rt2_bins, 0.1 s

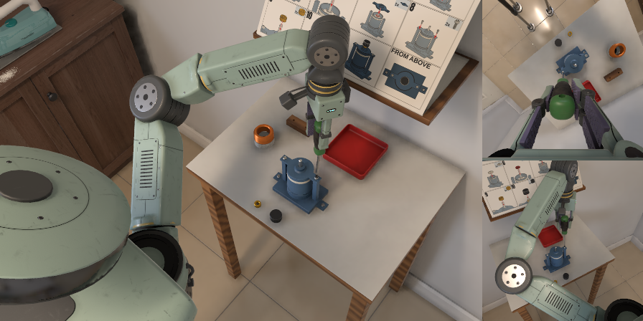R 665 -49 276, -2 1 -100, 58 81 0, 31. Base. Camera 140 -396 1064, 38 45 -81, 66 -74 -10

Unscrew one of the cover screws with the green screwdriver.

0 128 128 127 128 128 149 253 128 128 128
